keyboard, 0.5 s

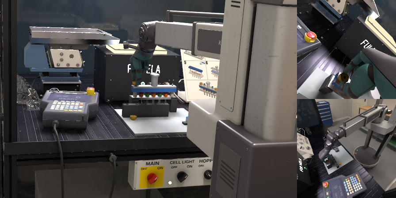R -26 378 1853, 0 100 0, -28 0 96, 3, tips 12 31 122, 18 64 123, 6 35 81, -9 30 75, -17 32 65. Base. Camera 509, 1 23 97, 100 -6 0

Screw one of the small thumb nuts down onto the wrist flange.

> z7 thumb -9 -20 5 index 2 20 4
